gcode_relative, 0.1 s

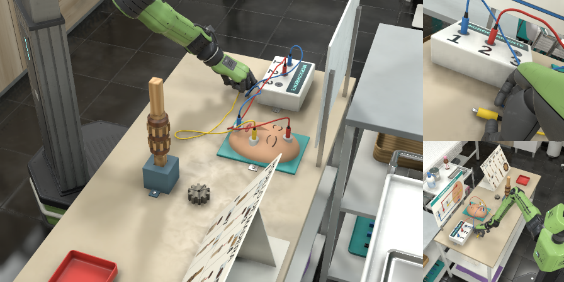R 366 -502 11, 24 14 -96, 65 -76 5, 12, tips 17 28 107, 17 66 107, 7 43 74, -10 40 66. Base. Camera -427 -1933 1155, 34 69 -64, 90 -43 0

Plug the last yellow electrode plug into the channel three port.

G91 G1 X-0.1 Y-0.7 Z-2.2 A1.3 B-0.2 C1.2 S12.2
